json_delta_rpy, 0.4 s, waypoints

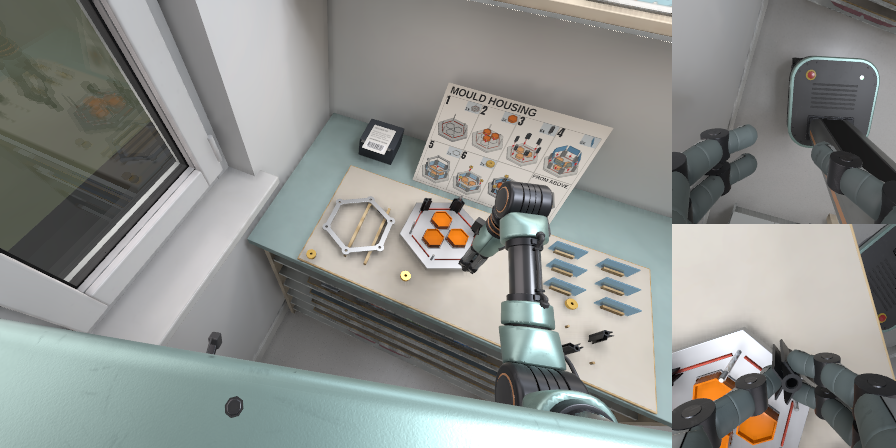R 484 -263 127, -2 1 -100, -81 59 3, 2, tips 0 -9 145, 12 10 146, -12 11 146. L 131 240 107, 0 0 -100, 0 -100 0, 38, tips 0 28 146, 12 -27 147, -12 -27 147. Base. Camera 119 10 826, 51 8 -86, 15 -99 0

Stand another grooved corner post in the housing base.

{"right": {"position": {"x": 37.0, "y": 68.0, "z": -11.3}, "rotation": {"roll": 0.0, "pitch": 0.3, "yaw": 14.1}, "grip": 0.00, "thumb": {"thumb_x": 0.0, "thumb_y": 13.5, "thumb_z": -6.5}, "index": {"index_x": 0.0, "index_y": -11.8, "index_z": -4.7}, "middle": {"middle_x": 0.0, "middle_y": -10.6, "middle_z": -4.7}}, "left": {"position": {"x": 0.2, "y": 0.3, "z": -0.1}, "thumb": {"thumb_x": 0.0, "thumb_y": -0.3, "thumb_z": -0.1}, "index": {"index_x": 0.0, "index_y": 0.2, "index_z": 0.4}, "middle": {"middle_x": 0.0, "middle_y": 0.2, "middle_z": 0.4}}, "base": {"forward": -0.1, "left": 0.1, "turn_left": 0.0}}
